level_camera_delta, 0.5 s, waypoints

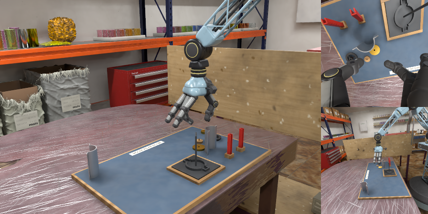R 142 375 1073, 1 100 0, -90 1 -44, 55, tips 0 -41 172, 30 122 159, 0 37 171, -30 123 159. Base. Camera 523, -1 29 96, 100 3 0

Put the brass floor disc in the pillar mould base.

R500577500501500500509t500497498i500503497m500506501r500502498 B500500500
